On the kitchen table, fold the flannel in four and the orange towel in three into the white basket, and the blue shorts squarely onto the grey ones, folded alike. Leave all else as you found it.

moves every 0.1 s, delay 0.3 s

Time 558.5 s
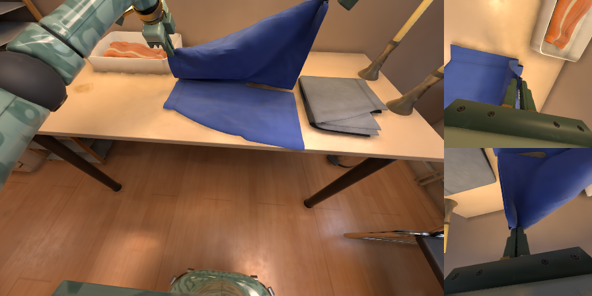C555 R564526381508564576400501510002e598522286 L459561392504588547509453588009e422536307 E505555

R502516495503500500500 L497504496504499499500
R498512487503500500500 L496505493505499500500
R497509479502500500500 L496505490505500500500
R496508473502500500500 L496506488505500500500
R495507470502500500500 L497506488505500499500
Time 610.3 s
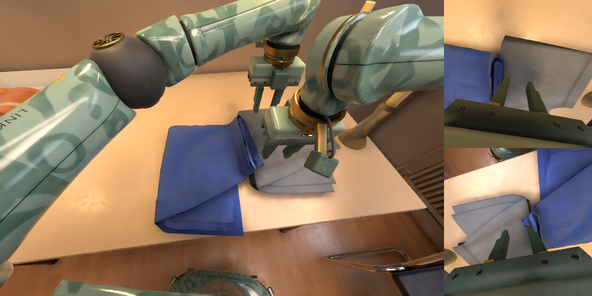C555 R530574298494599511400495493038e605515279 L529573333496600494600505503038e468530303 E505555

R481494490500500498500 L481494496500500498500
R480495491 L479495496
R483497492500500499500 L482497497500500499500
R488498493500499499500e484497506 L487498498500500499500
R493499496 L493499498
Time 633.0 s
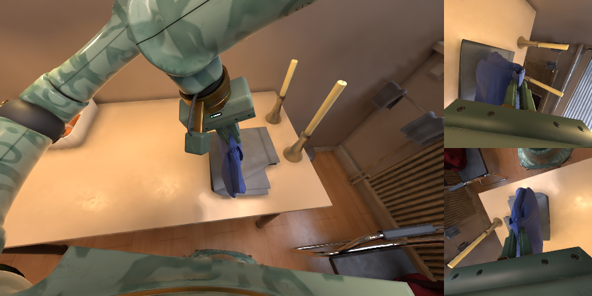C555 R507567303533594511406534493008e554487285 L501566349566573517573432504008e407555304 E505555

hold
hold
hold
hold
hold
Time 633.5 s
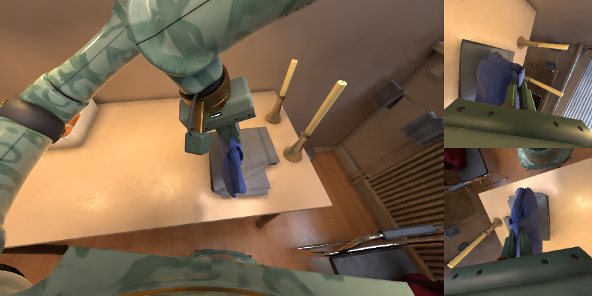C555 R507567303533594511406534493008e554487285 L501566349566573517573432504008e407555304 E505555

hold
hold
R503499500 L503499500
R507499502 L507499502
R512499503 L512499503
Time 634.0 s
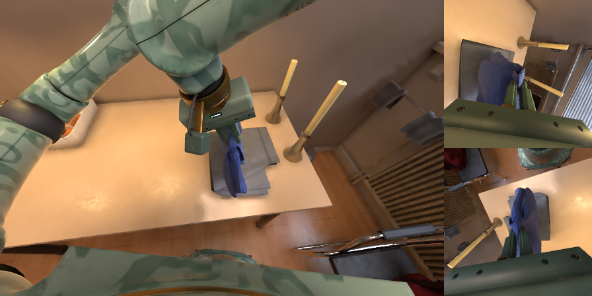C555 R507567303533594511406534493008e554487285 L501566349566573517573432504008e407555304 E505555

R515500504 L515500504
R516500505 L516500505500499500500
R516499504 L516500505
R516499504 L516499504
R516500504 L516499504
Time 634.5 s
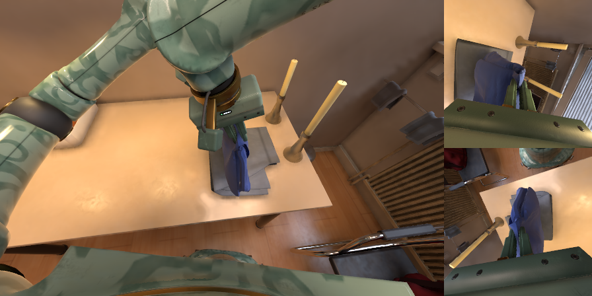C555 R512567304533594511406534493008e559487285 L505566350566573517573432504008e411555306 E505555

R516500504 L516500504500499499500
R516500504 L516500504
R516500504500499500500 L516500504
R516500504 L516500503
R516500504 L516501504
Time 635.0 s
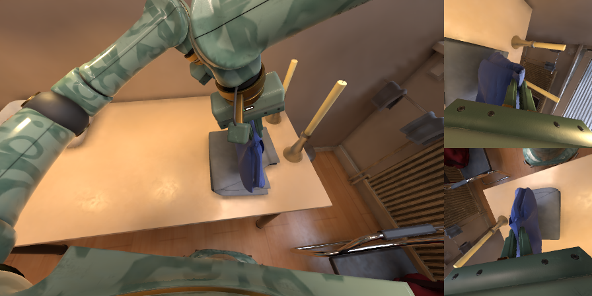C555 R521567307533594511406534493008e567487285 L514567353566573518573432506008e419554309 E505555

R516500504500500499500 L516500504
R516500503 L516500503
R516501503 L516500503
R516501503 L516501503500500500500
R516501503 L516501503
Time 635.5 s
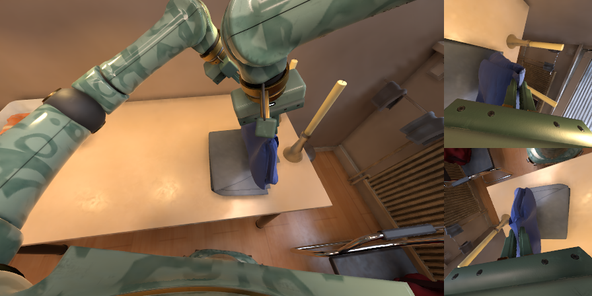C555 R529568310533594511406534492008e575488284 L523567355566573518573432506008e428554311 E505555

R516501503 L516502503
R516502503 L516502503500499500500
R516502503 L516502503
R516502503e517507498 L516502503500500500500
R516502503 L516503503
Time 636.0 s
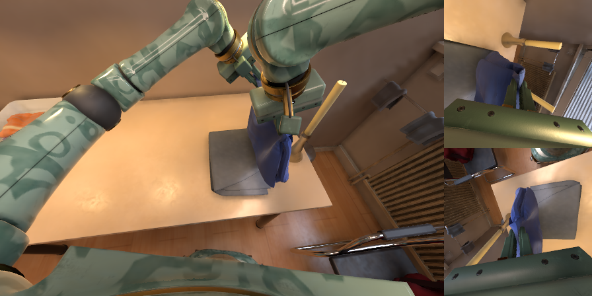C555 R538569311533594511406534492008e583490283 L531568357566573517573432506008e436553312 E505555

R515503502 L515503503
R513502502 L513502502
R509501501 L509500501
L504499500
R501499499 L501499499500500500500
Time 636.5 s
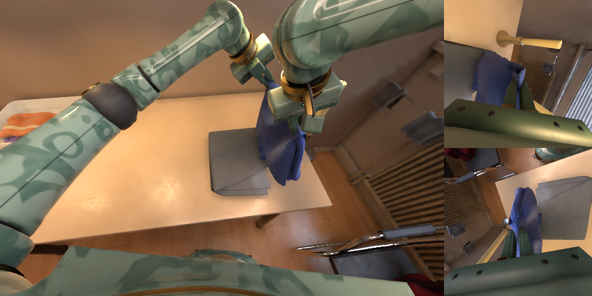C555 R547571313533594510406534492008e591493281 L540570359565574517574433506008e445552312 E505555

hold
hold
hold
hold
hold
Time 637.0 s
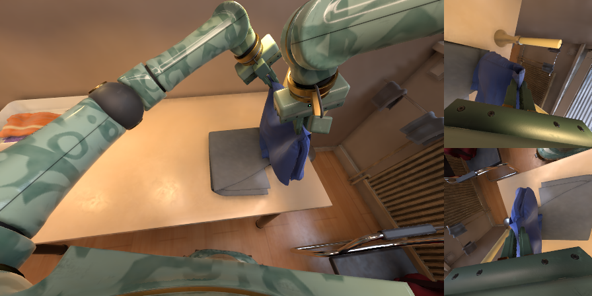C555 R549571314533594510406534492008e593494281 L543571360565574517574433506008e448552311 E505555

hold
hold
hold
hold
hold
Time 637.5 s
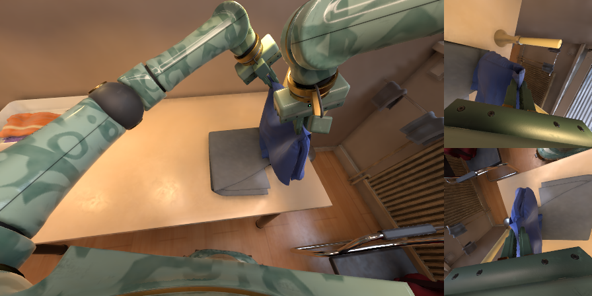C555 R549571314533594510406534492008e593494281 L543571360565574517574433506008e448552311 E505555

hold
hold
hold
hold
hold
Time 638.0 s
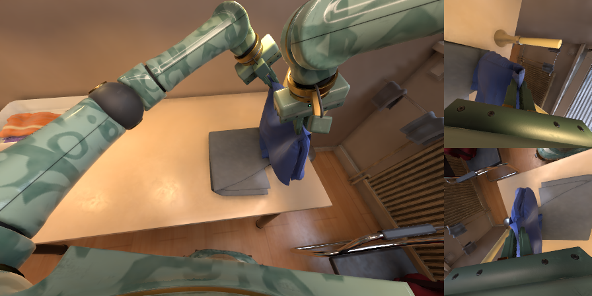C555 R549571314533594510406534492008e593494281 L542571360565574517574433506008e448552311 E505555

hold
hold
hold
hold
hold
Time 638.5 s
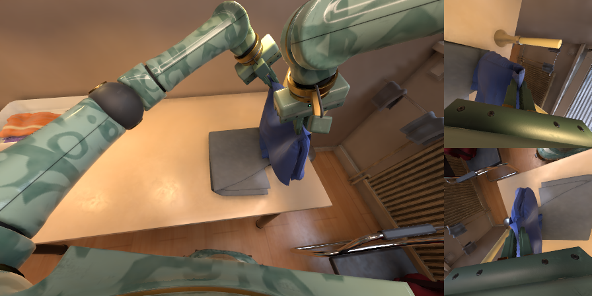C555 R549571314533594510406534492008e593494281 L542571360565574517574433506008e448552311 E505555

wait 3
R500498500 L500497500
R501496500 L501495500
R501494499 L501494499
R501492499 L501493499501500499500
R502491499 L501491500501500498500
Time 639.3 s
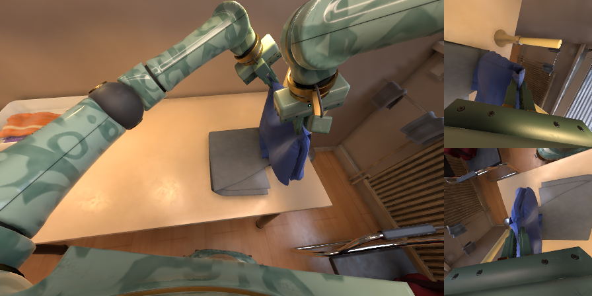C555 R549571314533594510406534492008e593494281 L543571360565574517574433506008e448551311 E505555

R502492500 L501491500500500498500
R501493500 L501493500500500498500
R501495499 L501495500
R500497499
hold
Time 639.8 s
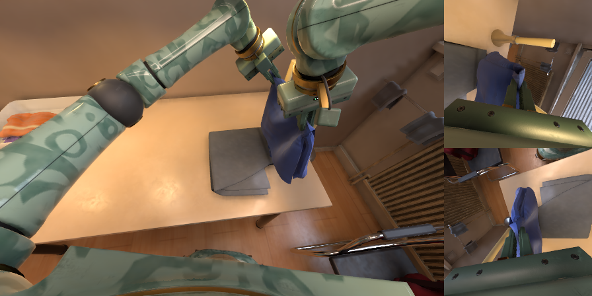C555 R550568314533594510406534492008e594492279 L543567360567573518573432506008e449550312 E505555

L500499499
hold
hold
hold
hold
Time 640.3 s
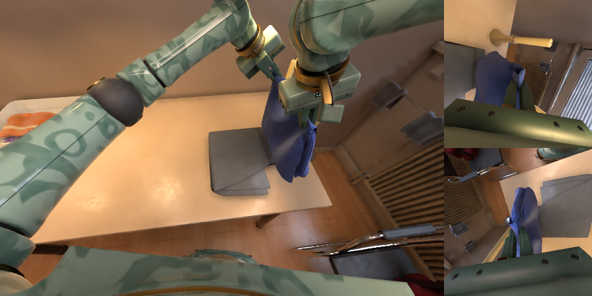C555 R551567314533594510406534492008e594492278 L544566360567572518572431506008e449550312 E505555

L499499499
hold
hold
hold
hold
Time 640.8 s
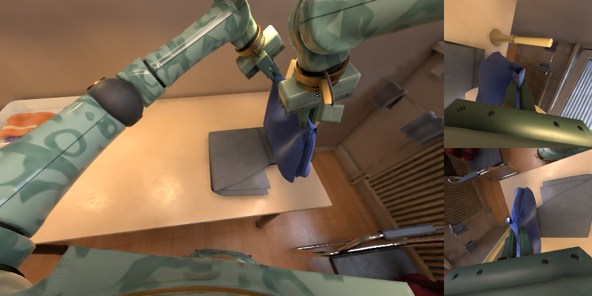C555 R551567314533594510406534492008e594492278 L544566360567572518572431506008e449550312 E505555

hold
hold
hold
hold
hold
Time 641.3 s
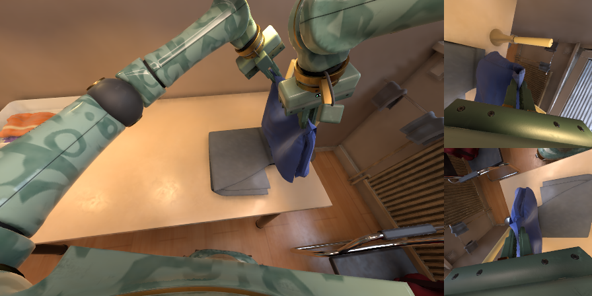C555 R550567314533594510406534492008e594492279 L543566360567572518572431506008e449550312 E505555

hold
R497500499 L497499499
R494501498 L494500499
R491502497 L491502499500500500500
R490504497 L490504498500500501500
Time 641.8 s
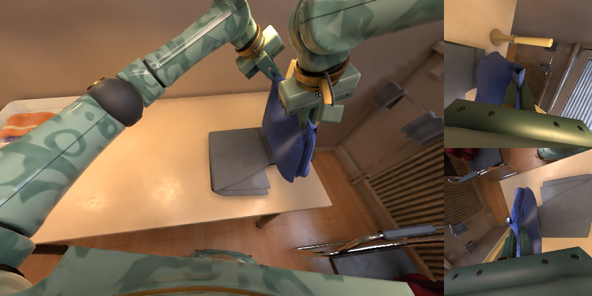C555 R551567314533594510406534492008e594492279 L543566360567572518572431506008e449550312 E505555

R489505498500500501500 L489505498
R489506498 L490506498
R490507498 L491507498500500501500
R491508498 L491508498
R493509498 L492509499500500501500
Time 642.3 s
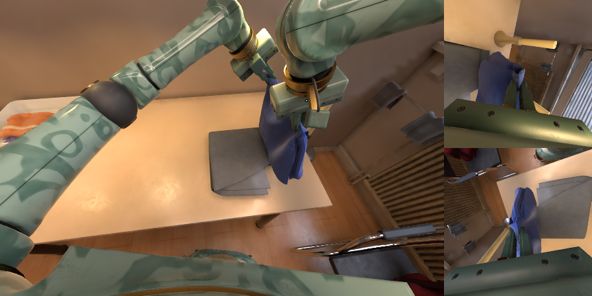C555 R546569313533594510406534492008e590492281 L539568359566573518573432506008e444551312 E505555

R494509498 L494510499
R495510498 L495510499500500501500
R495511499500500499500 L495510499
R496511499 L496511499500500501500
R497511499501500499500 L497512499
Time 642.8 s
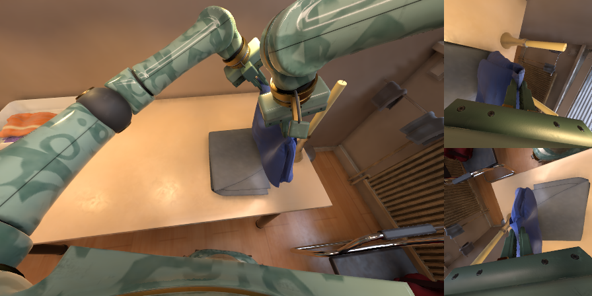C555 R542574313533594510406534492008e586494284 L535573359565574518574433506008e440555311 E505555

R499509499 L498509499
R499506499 L499506499
R499503499 L499503499
hold
L500499500
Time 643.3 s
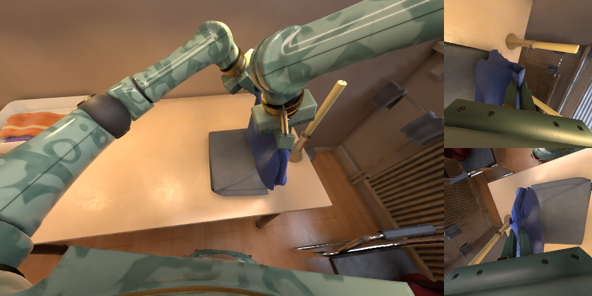C555 R540580313534593511407535492008e583496287 L533579359564575517575434506008e439558310 E505555

hold
hold
hold
R500499499500500499500
hold
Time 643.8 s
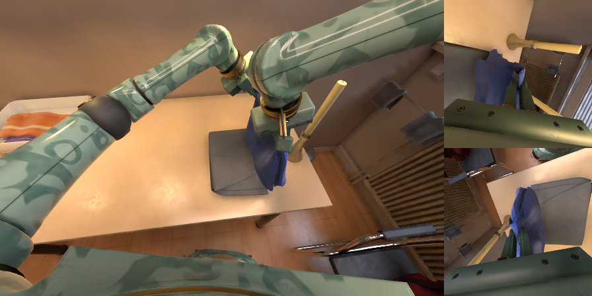C555 R540581313534593511407535492008e583497288 L533580359564575517575434506008e439559310 E505555

R501501499 L501501499
R502504499 L502505499500500501500
R502509499500500499500 L502510498
R502514498499500498500 L502513498500499501500
R499515498500499497500 L499515498500499501500
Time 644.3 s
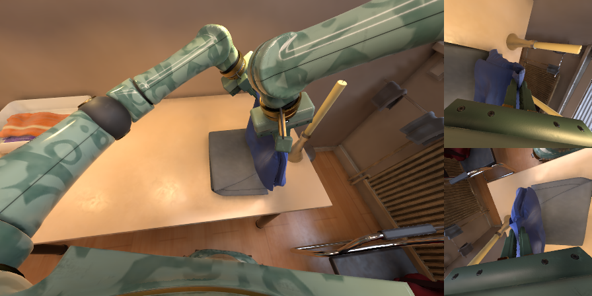C555 R540581313535593511407535492008e583497288 L533580359564575517575434506008e439559310 E505555

R495514498 L495515498500500501500
R490513497500500500500e491510508 L490514497
R486512497e489510508 L486512497
R484512497500500500500e486509508 L485512497
R485511497 L485511498
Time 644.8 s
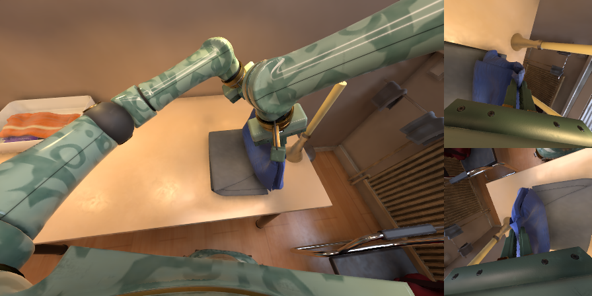C555 R540588312537592511408538491008e580501291 L533587358562576518577436507008e439562309 E505555

R486511497500500499500 L486511498500500501500
R486511498 L486511498
R486511498 L486511498
R486511498 L486511498500500501500
R487510497500500499500 L488510498
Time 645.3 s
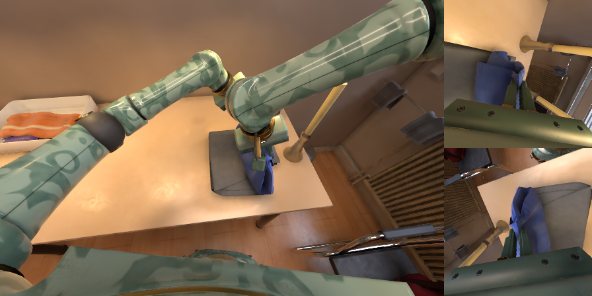C555 R532595311538592511408538492008e572505295 L525594357562576517577436507008e432566307 E505555

R490508497 L490508498
R493504498 L494504498
L497501499
R500500500
hold
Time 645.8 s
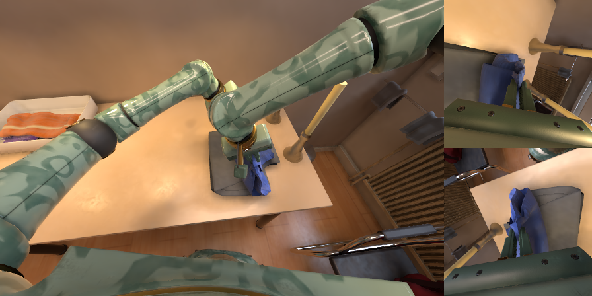C555 R525601310539592510409540491008e563509297 L519600356561577517578437507008e426569305 E505555

hold
hold
R497502499 L498502499
R494505498 L494505499
R490508498501500499500 L490508499
R488510498 L488510498500500499500
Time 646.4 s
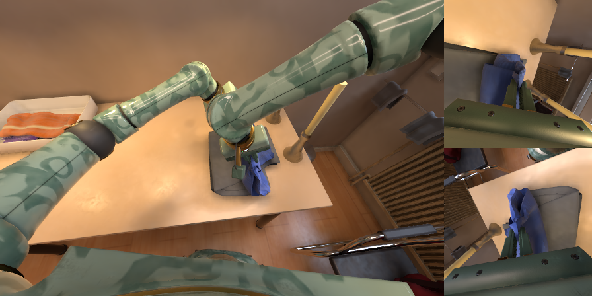C555 R525601310539592510409539491008e563510298 L518600356561577517578437507008e426570305 E505555

R487512497501500499500 L487512498
R487512497 L487512498
R486511498500500499500 L487511498
R486511498500500499500 L487511498500500499500
R486512498 L486512498
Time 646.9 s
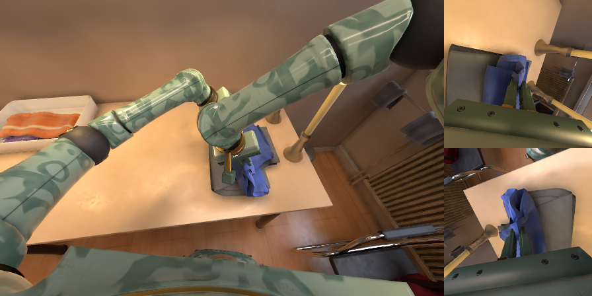C555 R519606309540591511409541492008e556513299 L513605356562577517577437507008e421573302 E505555

R487512498501500499500e487514501 L486511498501500499500
R487511498e490519502 L487511498501500499500
R486511498e491521502 L487512498
R486512498e493524502 L487513498500500499500
R487511498500499499500e493524501 L486511499500500498500
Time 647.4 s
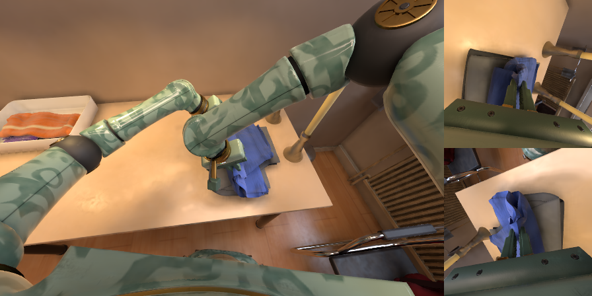C555 R512613309542590511410542492008e547520300 L506612355563576517576436507008e416576298 E505555

R487511498e492524500 L486511498500500498500
R486511498501500499500e492525499 L486511498
R485511498e491525498 L486511498501500498500
R486510498500500499500e491523497 L486510498501500497500
R489508498e491516497 L488508498
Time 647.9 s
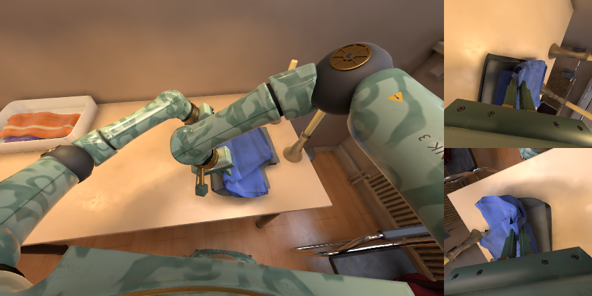C555 R505619308543590512410544492008e543533300 L499618354565574517574434506008e411579294 E505555

R492506498 L492506498500500499500
L496503500
hold
hold
hold
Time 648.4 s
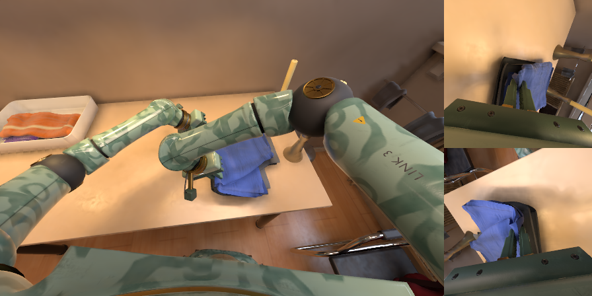C555 R498624307544589512411545492008e539542299 L492623353567572517572431506008e406582289 E505555

R498498499500500501510 L498497499500500503510
R496496499500501503520 L496495499500499505521
R494495499499501506500 L494494498499500509500
R491494499499500507508 L493494498498501512507
R490495499499500508500 L491494498497501513500
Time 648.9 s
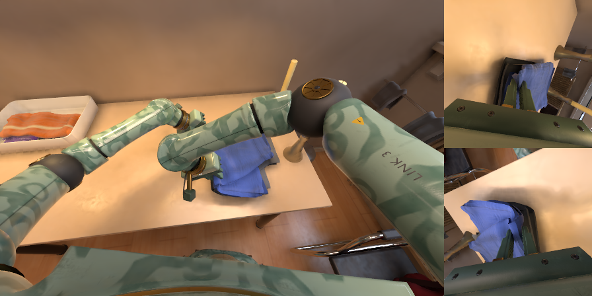C555 R497624307543590512410544492028e538542299 L491623353566573517574433506022e406581290 E505555

R489496499499500508500 L489496498497501513500
R487498498499500508500 L488498498497501513500
R486499498499500508500 L487499497497500513500
R485500498499500508500 L486499497497500514500
R485499498500500508503 L485500497498501514503
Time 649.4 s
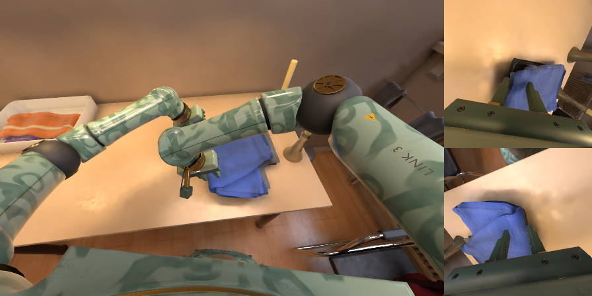C555 R492622307530595510405531492036e542542300 L486621353548587514587451508036e406575294 E505555

R486499498500500508500 L486500498498501514500
R487499498499500507500 L488499498497500513500
R489498498499500506500 L490497498497500510500
R491495499500500505500 L491496498498500507500
R493491499500500505500 L492492498499500506500
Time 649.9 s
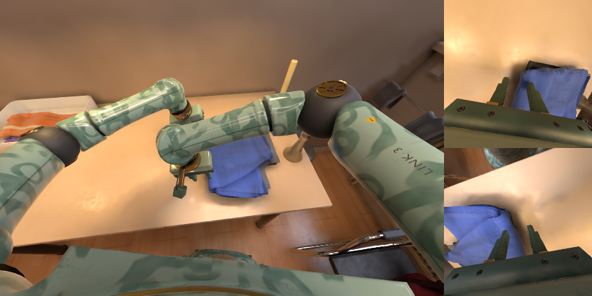C555 R484622306516598509402517492039e544544300 L478621352525596511596474509039e408569299 E505555

R494487498499500504500 L493488497499501505500
R495485498499500504500 L494484498499501505500
R495483499500500504500 L495483498498500505500
R497485500500500503500 L497485498498500504500
R499488500500500502500 L498488498499500503500
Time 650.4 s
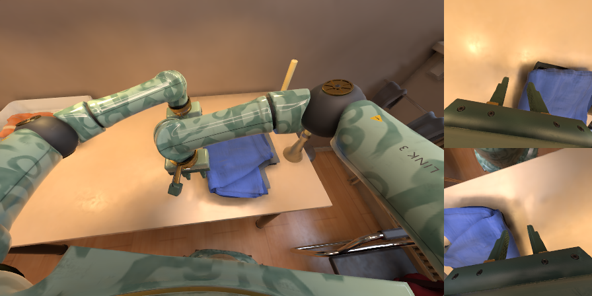C555 R480618305508599508401508491039e545544300 L473617351512599508599487509039e409564302 E505555

R500494499
R500498499 L500497500500500501500
hold
hold
R503498497 L506500499500500499497
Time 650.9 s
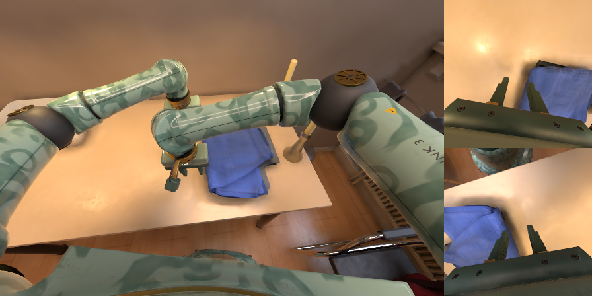C555 R479612305503600508400504492039e547541301 L472611351507600506599493509039e409559304 E505555

R506496494500500501503 L514500499500500498491
R509494491 L522501500501500497500
R512493488501500501503e514497502 L527501500501500496495
R513493487501499501500 L530501499501500496500
R513494487501500502503 L530501500501500496495
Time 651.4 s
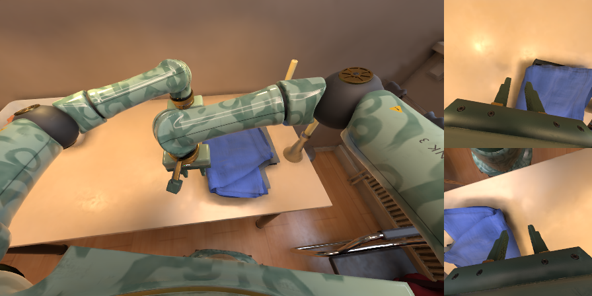C555 R480611304503600508400503492042e549540301 L476611351508599506599491509030e411559305 E505555

R513493487 L530502500501500495500
R513494487501500501503 L529503499501500495494
R513494487 L529503499501500495500
R513494487501499501504 L529504498501500496495
R513494488 L530505498501500496500
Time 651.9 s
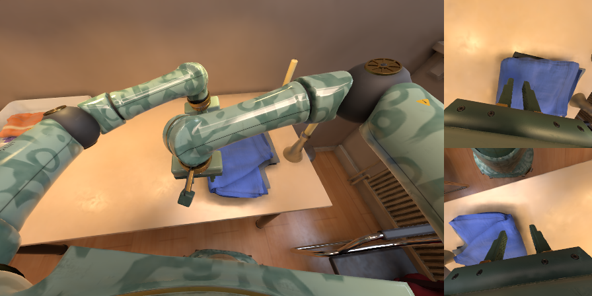C555 R487607297500600510400501491051e556537302 L492612351516598508598483509014e420562307 E505555

R511496490501500500500 L529506498501500495500
R506498494 L518503499
hold
hold
hold
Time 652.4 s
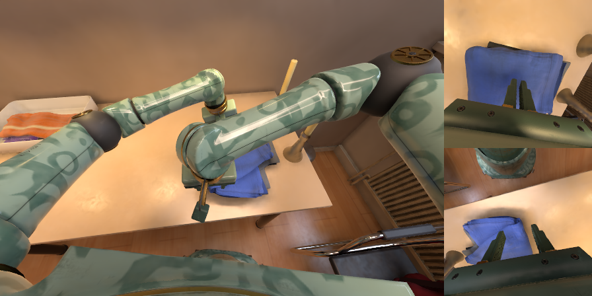C555 R493605291498599512400499491055e562534302 L507615350524597509597476508008e431565307 E505555

L500500500500500500492
hold
hold
hold
L500500499
